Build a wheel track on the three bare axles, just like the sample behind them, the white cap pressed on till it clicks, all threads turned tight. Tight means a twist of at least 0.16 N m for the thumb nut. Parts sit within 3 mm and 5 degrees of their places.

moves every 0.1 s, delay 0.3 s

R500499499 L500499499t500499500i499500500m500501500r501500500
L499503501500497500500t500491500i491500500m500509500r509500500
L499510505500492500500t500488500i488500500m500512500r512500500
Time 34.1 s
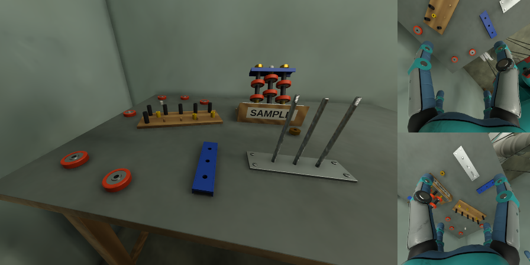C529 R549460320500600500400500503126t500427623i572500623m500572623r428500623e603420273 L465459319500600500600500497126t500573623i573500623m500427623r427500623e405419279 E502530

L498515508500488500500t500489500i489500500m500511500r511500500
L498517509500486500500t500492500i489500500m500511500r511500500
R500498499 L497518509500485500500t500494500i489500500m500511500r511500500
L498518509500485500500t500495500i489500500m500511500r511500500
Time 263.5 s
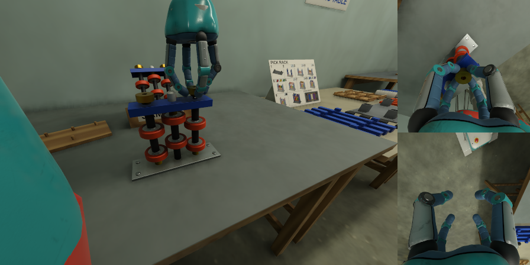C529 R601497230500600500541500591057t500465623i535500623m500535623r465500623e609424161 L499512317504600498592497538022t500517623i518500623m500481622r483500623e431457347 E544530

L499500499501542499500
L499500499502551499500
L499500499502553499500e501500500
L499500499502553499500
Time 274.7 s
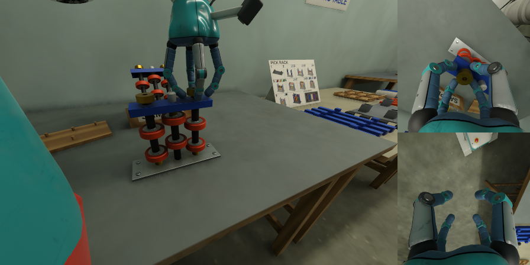C529 R601498230500600500541500591057t500465623i535500623m500535623r465500623e609424161 L499513317504600498533497406036t500525623i525500623m500475623r477500622e431461348 E544530

L499498500498444502500
L500498500498444501500e500495499
L500499500499444501500
L499499499499444501500
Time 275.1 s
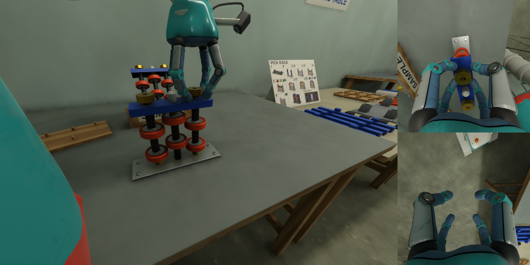C529 R601497230500600500541500591057t500465623i535500623m500535623r465500623e609424161 L499513317504600498591496460036t500525623i525500623m500475623r475500623e431459348 E544530

L499498499498444501500
L499499498497444501500
L499499499498443501500m500497501e499495499
L500499500498443502500
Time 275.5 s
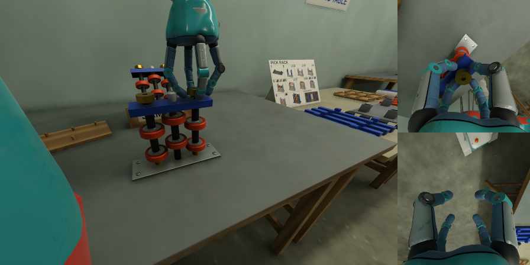C529 R601497230500600500541500591057t500465623i535500623m500535623r465500623e609424161 L499512317504600499595497530034t500525623i525500623m500477622r475500623e431458347 E544530

L500499500498444502500
L500499499499444501500
L499498499499444501500
L499498499498444501500e501494498
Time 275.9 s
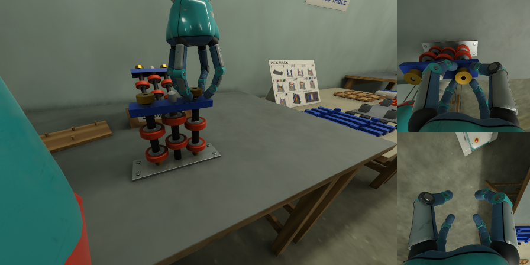C529 R601498230500600500541500591057t500465623i535500623m500535623r465500623e609424161 L499513317504600498542501591036t500525623i525500623m500475623r475500623e431456347 E544530

L500499499498444501500
L499500498498455501500t500496500i497500501m500505500r504500500
L499499499499476501500
L499499500500492500500t500496500m500505500r505500500
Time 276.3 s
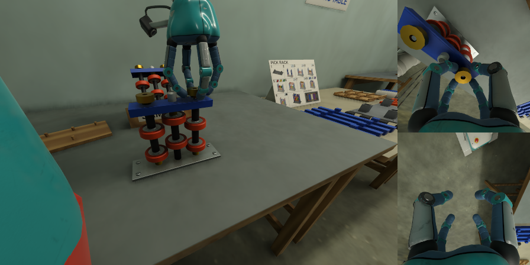C529 R601498230500600500541500591057t500465623i535500623m500535623r465500623e609424161 L499512317504600498453504588036t500525623i523500622m500475623r475500623e431455347 E544530

L500499500500498500500t500496500i495500500m500505500r505500500
Lt500501500i499500500m500505500r505500500
Lm500503500r501500500
Lt500494498i491500496m500508496r507500497
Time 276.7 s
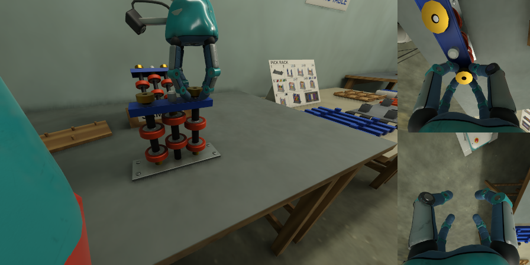C529 R601497230500600500541500591057t500465623i535500623m500535623r465500623e609424161 L499513317504600498427504568028t500521623i521500623m500480623r479500623e431454347 E544530

L499499499501513500500t500488496i483500492m500515492r515500493
L499499499501535499500t500485494i478500489m500520489r520500490
L500498500501550499500r519500490
L500498500502555498500i480500490
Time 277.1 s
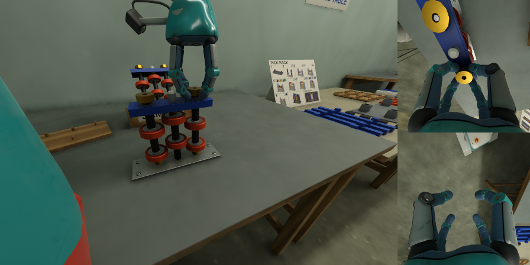C529 R601497230500600500541500591057t500465623i535500623m500535623r465500623e609424161 L499513317504600498428504570025t500521623i520500623m500482623r481500623e431454347 E544530

L500498500502557498500t500488494e500501500
L500498500502557498500
L500498500502557498500
L501498500502557498500
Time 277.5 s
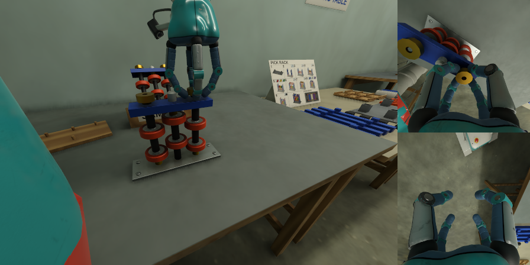C529 R601497230500600500541500591057t500465623i535500623m500535623r465500623e609424161 L499513317504600498492503600023t500519623i519500623m500483623r482500623e431456347 E544530

L501498500502556498500
L501498500502556498500e500501500
L501498499502557498500
L501498499502557498500
